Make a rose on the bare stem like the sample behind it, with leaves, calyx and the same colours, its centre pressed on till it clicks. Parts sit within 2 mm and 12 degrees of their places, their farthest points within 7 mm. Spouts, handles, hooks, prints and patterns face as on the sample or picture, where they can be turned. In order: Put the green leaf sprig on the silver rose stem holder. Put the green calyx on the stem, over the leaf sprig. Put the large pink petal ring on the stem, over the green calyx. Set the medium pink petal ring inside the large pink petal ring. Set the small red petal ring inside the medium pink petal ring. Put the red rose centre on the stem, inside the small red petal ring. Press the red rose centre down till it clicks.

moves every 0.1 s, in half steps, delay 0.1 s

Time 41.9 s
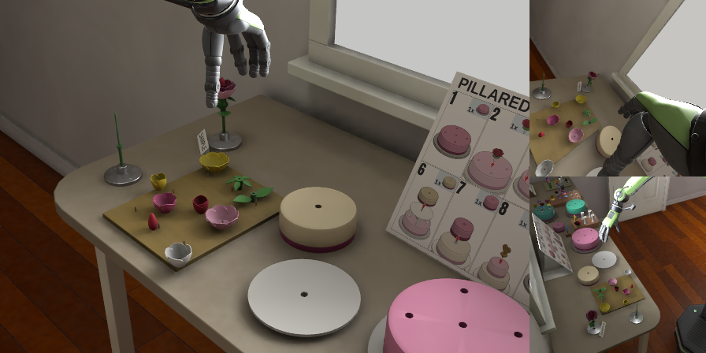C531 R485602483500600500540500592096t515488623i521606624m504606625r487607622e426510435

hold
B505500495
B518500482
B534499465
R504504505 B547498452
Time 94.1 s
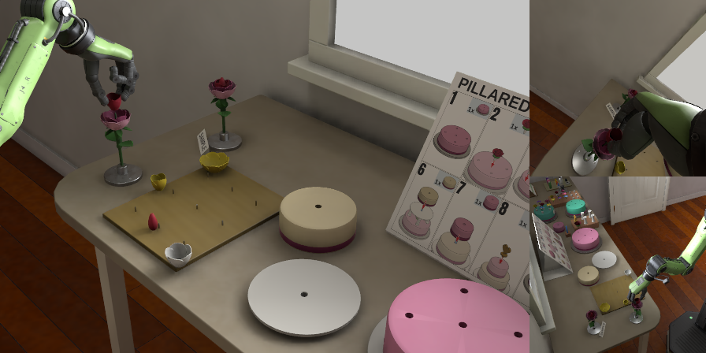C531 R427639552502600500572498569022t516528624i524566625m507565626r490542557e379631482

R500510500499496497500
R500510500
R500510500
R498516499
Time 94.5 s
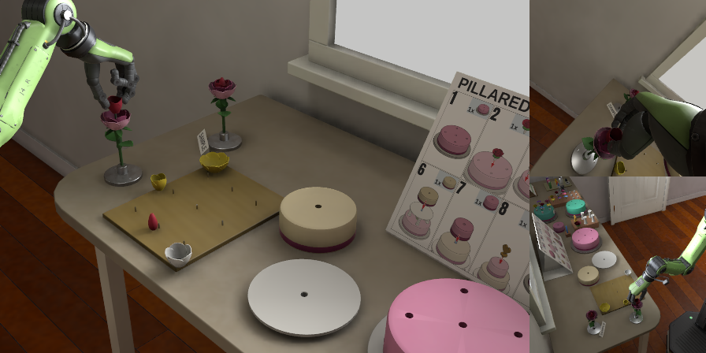C531 R427640552503600500571498571022t516529624i524566625m507565625r490542557e379631481

R500524500
R500524500
R500514500500500500500
hold
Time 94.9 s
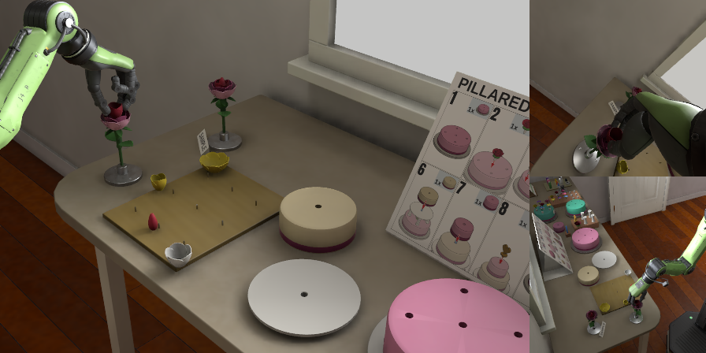C531 R427644552503600500570498571021t516529624i524566625m507564625r490542557e378632480

hold
hold
hold
hold
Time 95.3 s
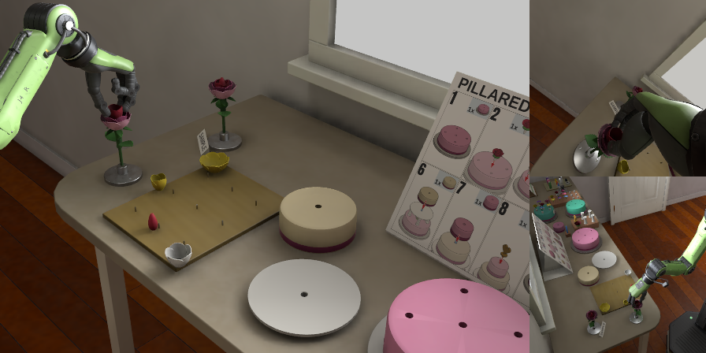C531 R427644552503600500570498571021t516529624i524566625m507564625r490542557e377632479

Rt499507498m500497498
hold
hold
Rt500506499i499497500m500497499
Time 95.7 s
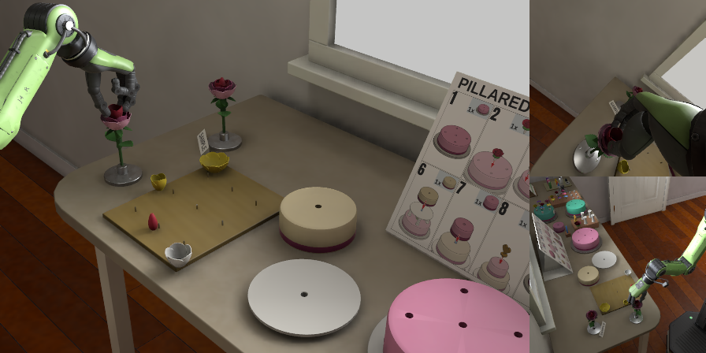C531 R427644552503600500570498571021t515529624i524566625m507564625r490542557e377632479

R500498500t500502500i500499500m500499500
R500496500t500499500i500501500m500501500
R501494498t500498500i500502500m500502500
R506490489500506500500t501497500i500503500m500503500
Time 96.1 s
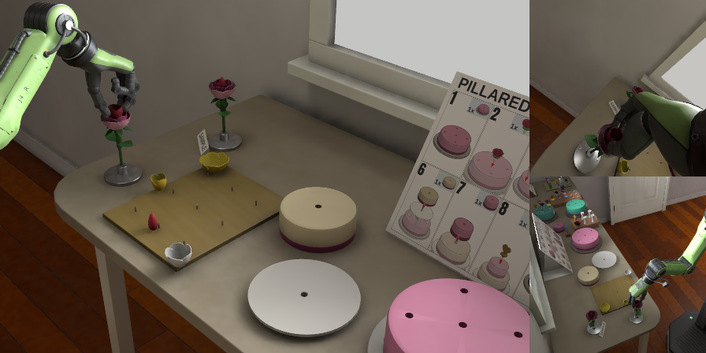C531 R427644552503600500570498571024t515527624i524566625m507565625r490542557e378632480

R512488476500512500500t501496500i500504500m500504500
R522500452500522500500t500496500m500505500r500499503
R528516431499530502500i500503500r500499505
R534530419499536502500r500498506
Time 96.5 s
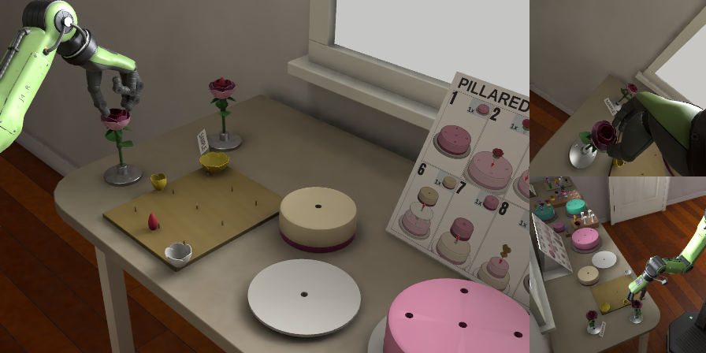C531 R430643545502600499578498563032t515523624i524571625m507570625r490542559e382632471

R535536417501538503500t500499500r500499505
R534538419500538500500r500499504
R536540419500536500500
R536544419500536500500
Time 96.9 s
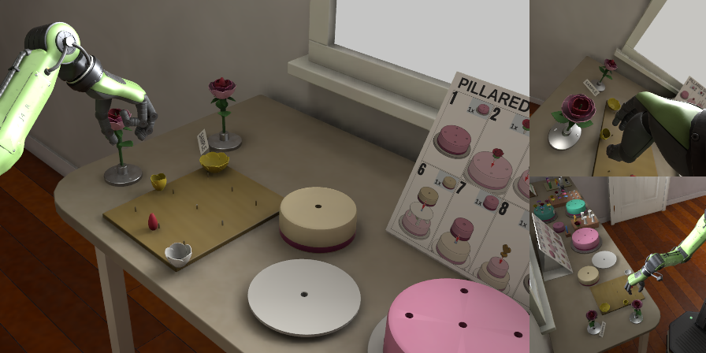C531 R437650529501600500592499540035t515522624i524572625m507572625r490540565e386629454

R535546417500538500500
R535548417500538500500
R533548422500536500500
R529542436500530500500
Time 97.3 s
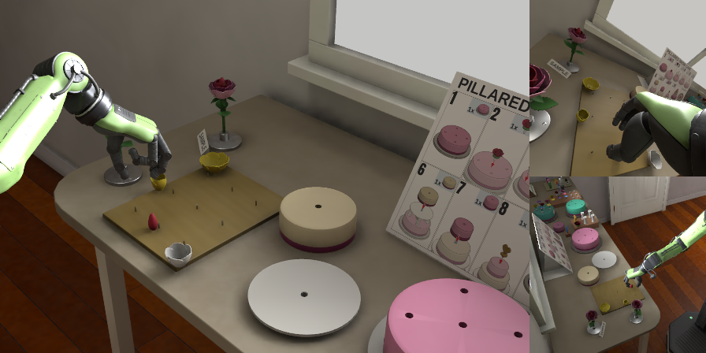C531 R444659514500600500598500518035t515522624i524572625m507572625r490540566e389624442

R522532452500522500500
R510518474
R503506490
hold
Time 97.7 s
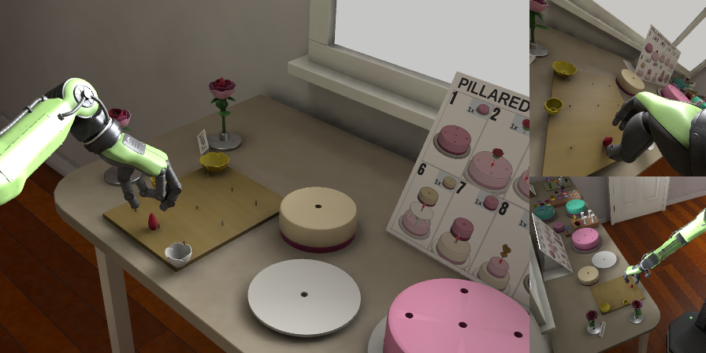C531 R448666504500600500600500502035t515522624i524572625m507572625r490540566e391621435

hold
R500512500500494500500t500501500i500499500
R502524501500490500500t500506499i499497499m500497499r500500499
R500532500500488500500t500503500i500496500m500497500r500500501
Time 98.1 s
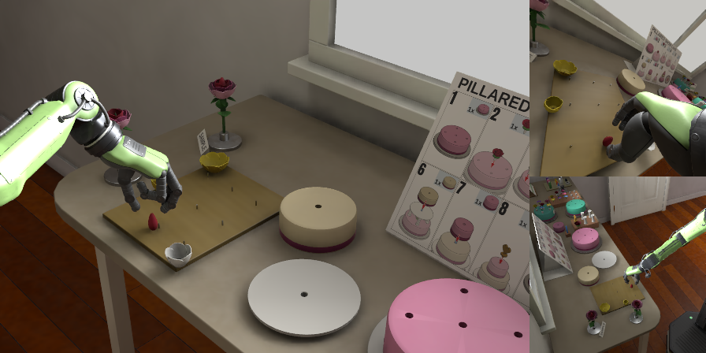C531 R448669504500600500600500505033t515523624i524571625m507571625r490540566e390621435

R500530500500488500500t500503500i500498500m500498500r500501500
R500524500500490500500t501508498i500496499m499496499r500500498
R500514500t500501500i500499500m500499500r500500499
R499506502t500506499i500497499m500497499r500500499
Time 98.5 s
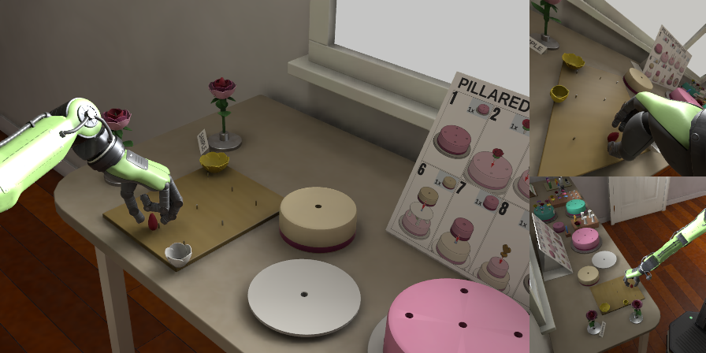C531 R448674504500600500599500512022t516530623i524567625m506567624r490540565e388621434

R500502500500498500500t499497501i500500501m500500501r500500502
Rt500502500i500499500m500499500r500500501
R500500500t500497501i500501501m500500501
Rt500501500i500497500m500497500
Rt500503500i500496500m500496500
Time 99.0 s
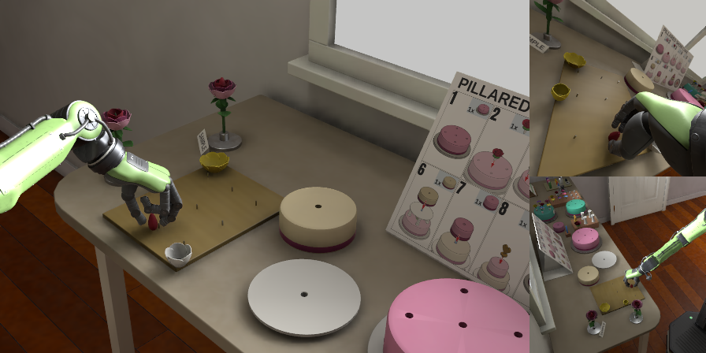C531 R448674504500600500599500513022t515529624i524566625m506566625r490540566e388621434

R498502499t500503500i500495500m500495500
Rt500503500i500495500m500496500
Rt500502500i500496500m500496500
Rt500503500i500495500m500495500
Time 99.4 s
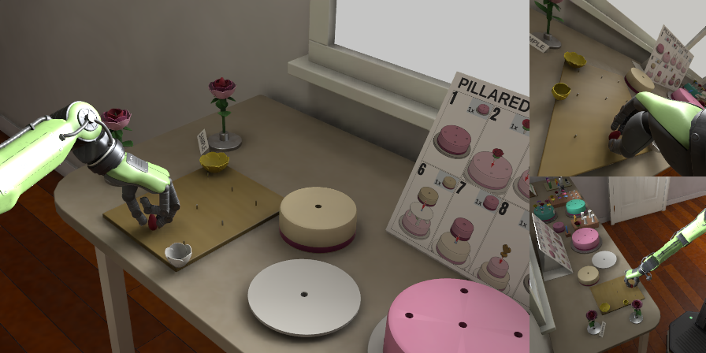C531 R448674503500600500599500513013t515532624i524560625m506561625r490540566e388621434

Ri500495500
Rt499503500i500495500m500495500
R500498500t499498500m500498500
R499494502t500504499i499499499m500499499
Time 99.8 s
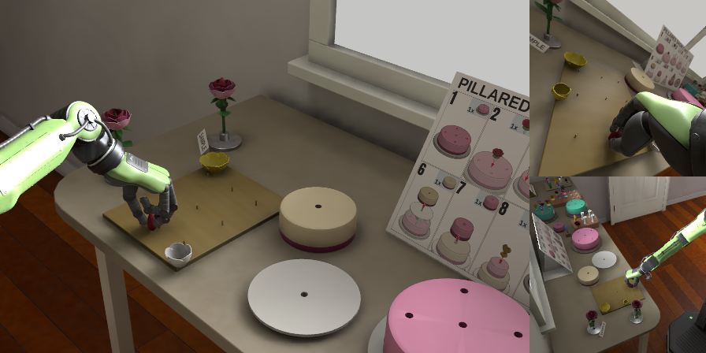C531 R448674503500600500599500513008t515533624i524556626m506557626r490540566e388621434

R499486502501502498500t501508498i499498499m500498499r500500497
R499478502500506500500i499499499
R499470504500510500500i500497499m500497499r500500497
R491448520500508500500i500496498m500496498r500500497
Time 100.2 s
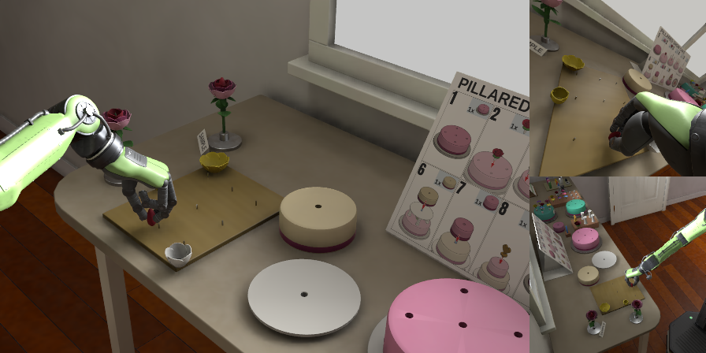C531 R448671504500600500600500510007t515535624i523557626m506557626r490540563e389621434

R483426541
R475420559500490500500i499496499r500500497
R469428572500478500500
R466438579500468500500r500501498
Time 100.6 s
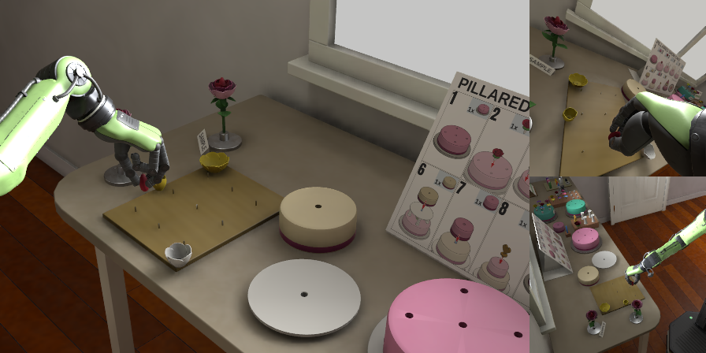C531 R443655515500600500599500515007t515534624i524556625m507557625r490540560e391624444

R466444581500466500500
R466450581500464500500
R464456579500464500500t501507498r500501498
R464460579500464500500
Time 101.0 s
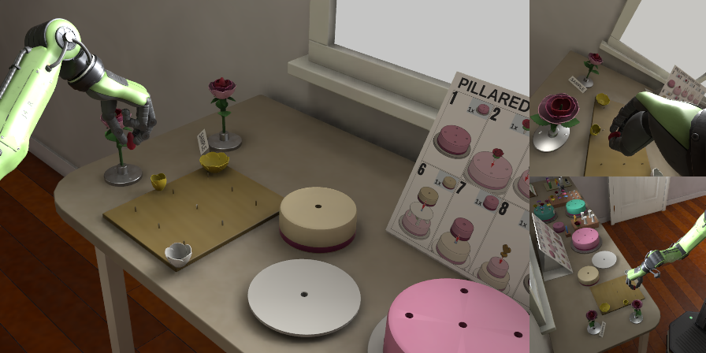C531 R437644531500600500592500539007t515534624i524556625m507557625r490542558e387629460

R464466579500464500500
R467472578500464500500
R468480574500466500500
R474492561500474500500
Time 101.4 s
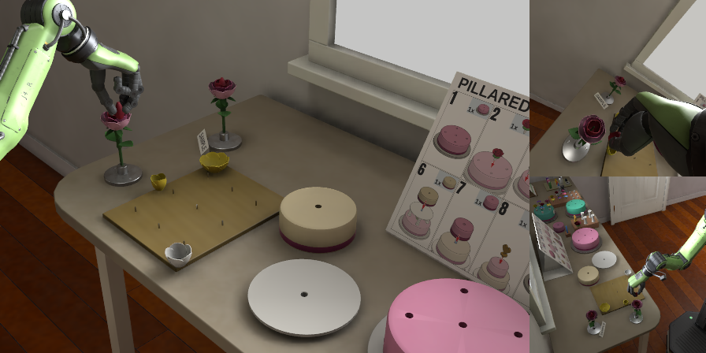C531 R430638547500600500579500561007t515534624i524556625m507557625r490542557e383631477

R480506542500482500500
R489508522500490500500
hold
hold
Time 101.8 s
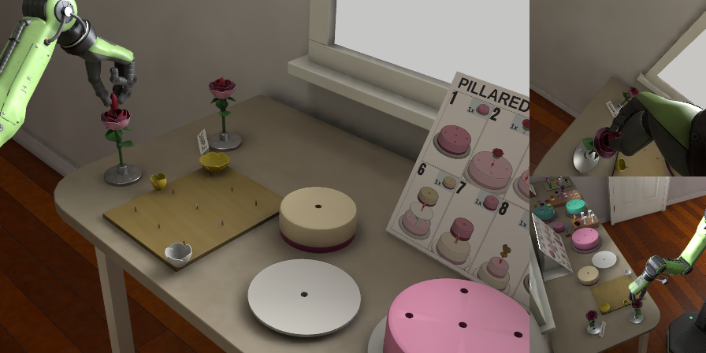C531 R427639552500600500573500568007t515534624i524556625m507557625r490542557e380631482

hold
R499502502498498499500
R499506502496496499500
R499508502496496499500
R500510500
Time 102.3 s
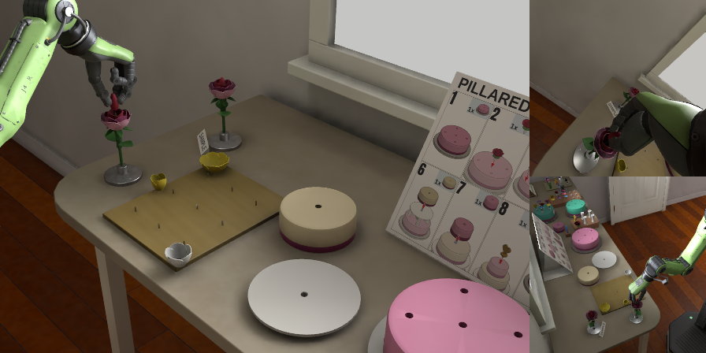C531 R427640552500600499572501569007t515534624i524556625m507557625r490542557e380631483

R500510500
R500510500500500500500
R500512500
R500512500
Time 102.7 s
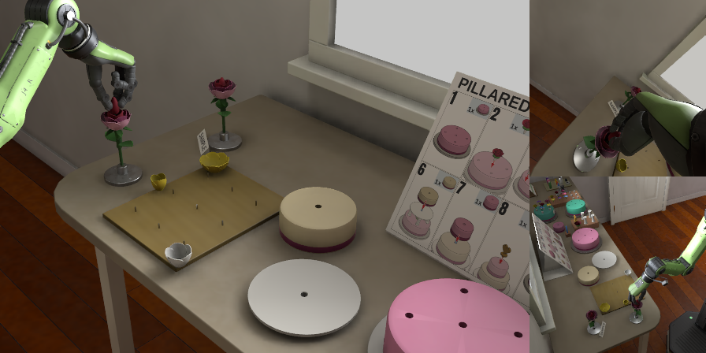C531 R427642552500600498572501570007t515534624i524556625m507557625r490542557e379631482

R500508500
hold
hold
hold
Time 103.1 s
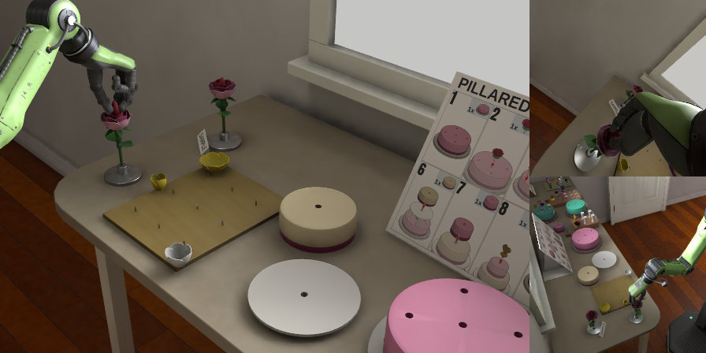C531 R427643552500600498572501570007t515534624i524556625m507557625r490542557e379632481

Rt501504499i500498499m500498499
R500498500t500501500i500499500m500499500
Rt500498500i500502500m500502500
R499496502t500497500i500503500m500503500
R500496500502502501500t500496500i500504500m500504500
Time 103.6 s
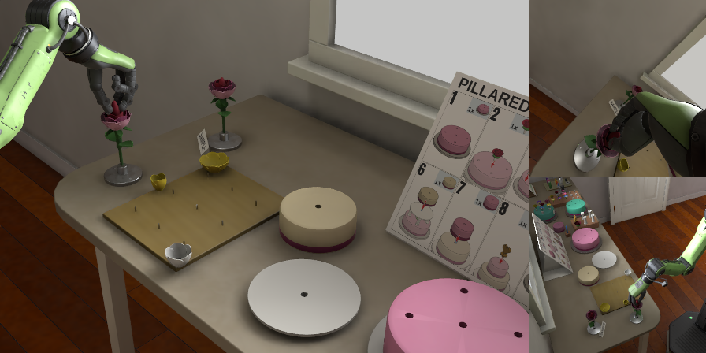C531 R427643552500600498572501570011t515532624i524558626m507558625r490542557e379632481

R501494498504506501500t500494500i500508500m500507500r500499502
R501482496504506501500t500497500r500499505
R503470499502504501500r500498506
R503476499500502500500r500499506
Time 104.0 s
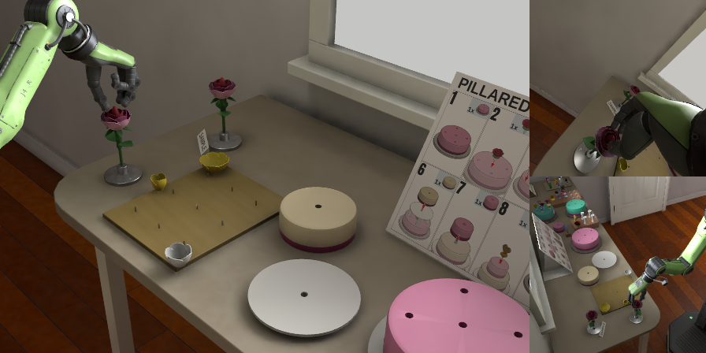C531 R428639552500600500574500567022t515528624i524565625m507565625r490541561e380631482

Rr500499504
R500498500r500500503
hold
hold
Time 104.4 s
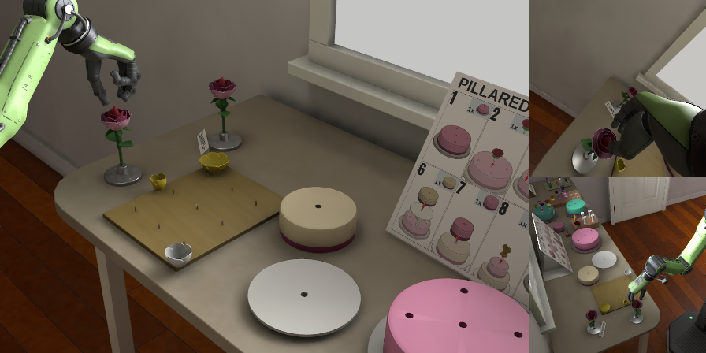C531 R428638552500600500574500567022t515528624i524566626m507565625r490540566e381631482

Rt514505500i501510501m500505502r500500502
Rt538523492i502537497m500529505r500499516
Rt549541477i503561485m499561496r497525547
Rt537555462i501560476m498573481r493576547
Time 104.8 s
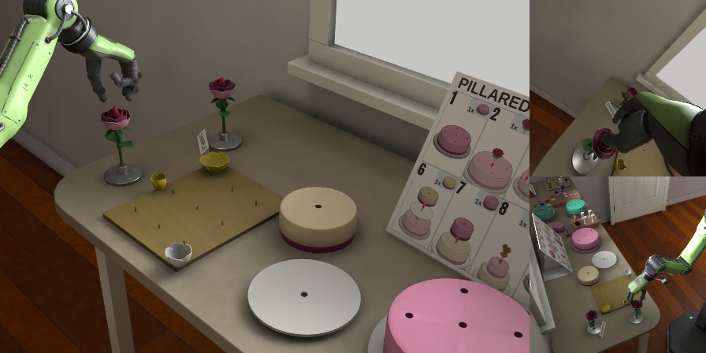C531 R428638552500600500574500567031t541539622i526588626m507582630r490538575e381631482

Rt505558455i500542475m497559472r493598519
Rt490540467i499518485m498531478r495582485
Rt490517487i500504496m499507494r499532485
Rt495500502i497492508m500490508r500507494
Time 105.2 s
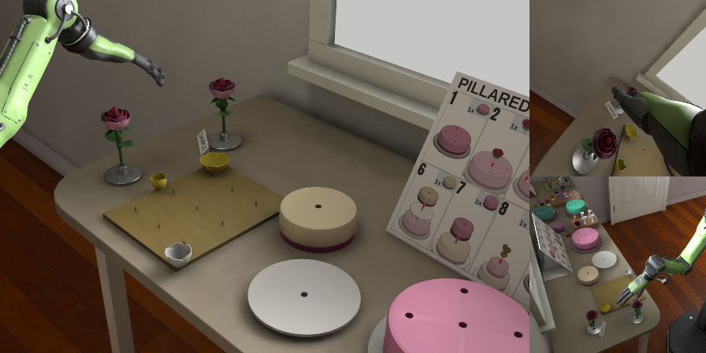C531 R428638552500600500574500567028t559603574i526640600m504651604r482640603e381631482

Rt498485511i491462525m499454522r501481511
Rt489472514i491431526m500411504r504431512
Rt477459508i495421515m502408466r507406479
Rt468457496i499443501m503439453r506425455
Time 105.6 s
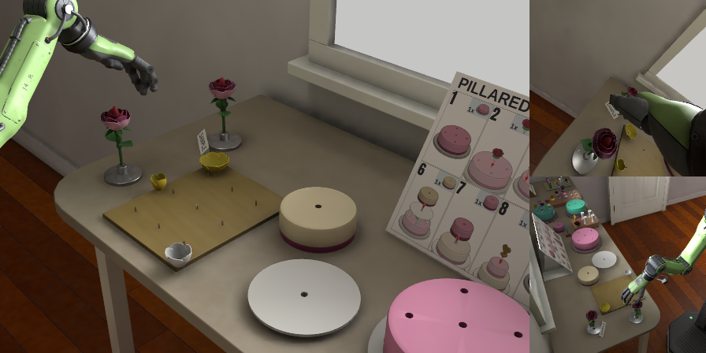C531 R428638552500600500574500567000t548577588i517577629m504563613r486573615e381631482

Rt476470492m502480466r504467452
Rt485484496
Rt495494498i501495499m500499494r500500492
Rt499498499m500500495r500500497
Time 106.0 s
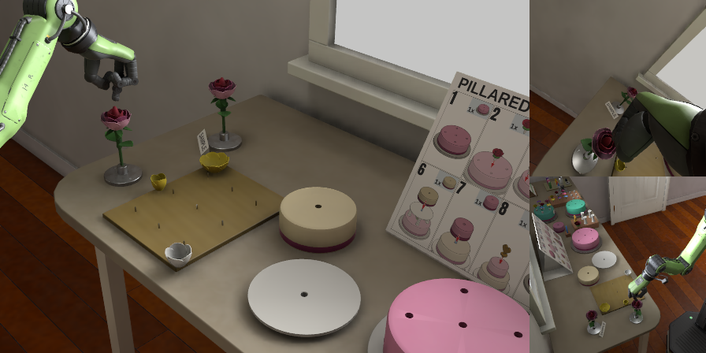C531 R428638552500600500574500567000t523548582i517549625m506543578r490540568e381631482

R500506500t498498499i500496499
R500512500t498498499i500499500
R498514499
R498512499
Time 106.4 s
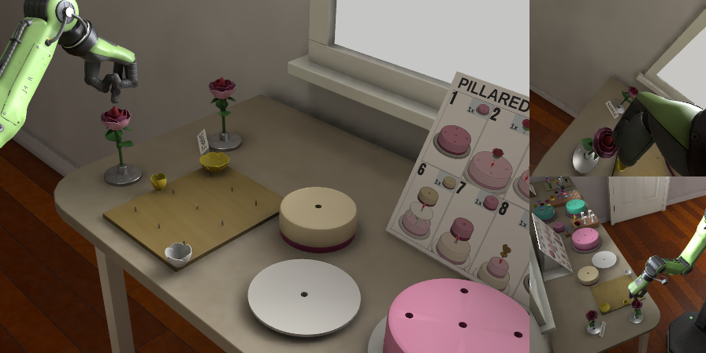C531 R428640552500600500574500567000t522545580i517547624m506544574r490540566e380631482

R500512500
R500514500
R499518497500498500500
R497522497i499502501
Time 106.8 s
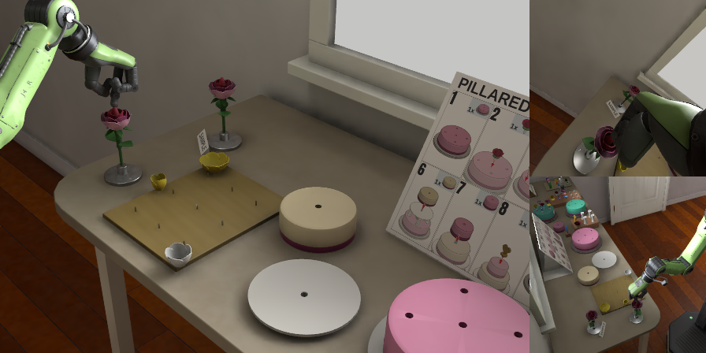C531 R428642552500600501574499567000t522544580i518545624m506544574r490540566e379631481

R497522497
Ri499504501
hold
Ri499502501
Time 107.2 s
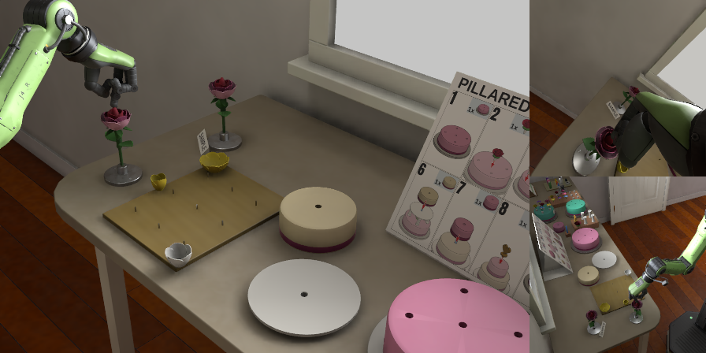C531 R428642552501600502574498568000t521544580i518546624m506544574r490540566e379632480

R497518495i499502501
R497502495i499503501
R498478493497502503500
R499446483497508501500i499504501
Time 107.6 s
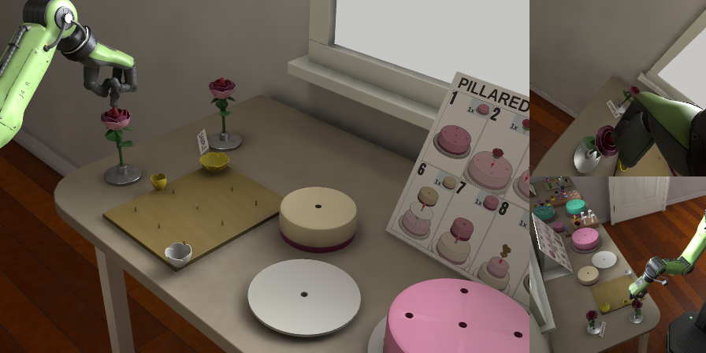C531 R427640552500600500574500567000t521544580i517547624m506544574r490540566e379631481

R498420468500512500500i499503501
R492424445500520500500i500502501
R488442427500524500500
R489466429500524500500i500499500
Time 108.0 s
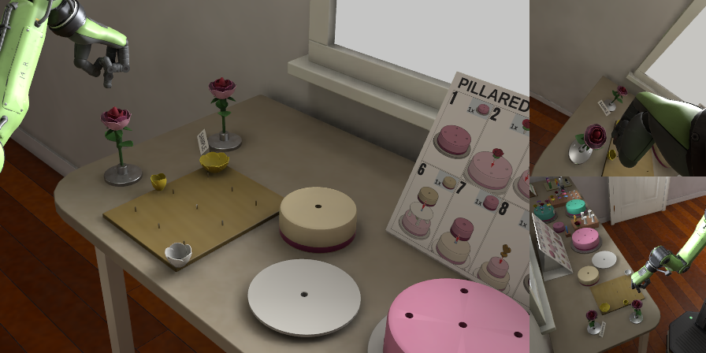C531 R426626542500600501582499557000t521544580i517549625m506544574r490540566e386629479

R492484445498518499500
R497496472497510501500
R499500491
hold
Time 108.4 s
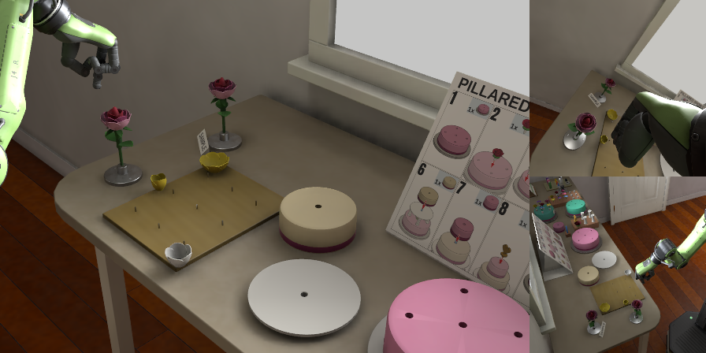C531 R425624534500600500587500550000t521544580i517547624m506544574r490540566e388629474

hold
hold
hold
hold
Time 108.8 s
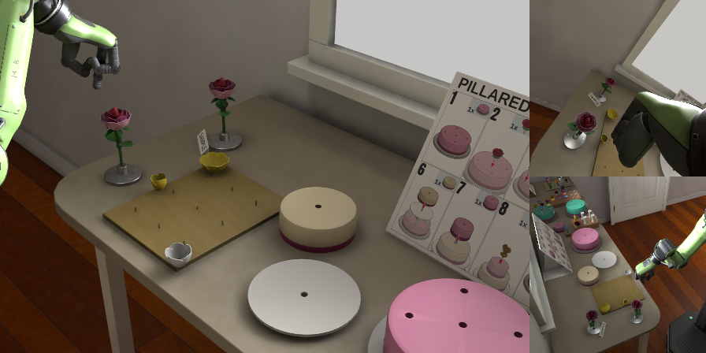C531 R425624534500600500587500550000t521544580i517547624m506544574r490540566e388629474

hold
hold
hold
hold
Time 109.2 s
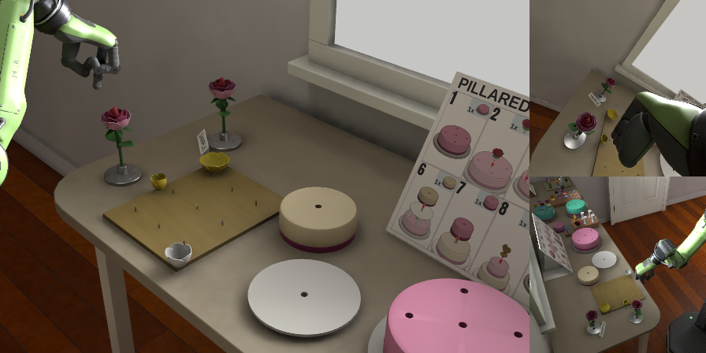C531 R425624534500600500587500550000t521544580i517547624m506544574r490540566e388629474

hold
hold
hold
hold
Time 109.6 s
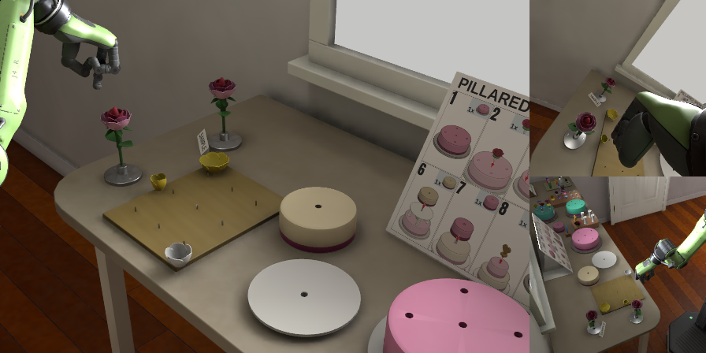C531 R425624534500600500587500550000t521544580i517547624m506544574r490540566e388629474

done
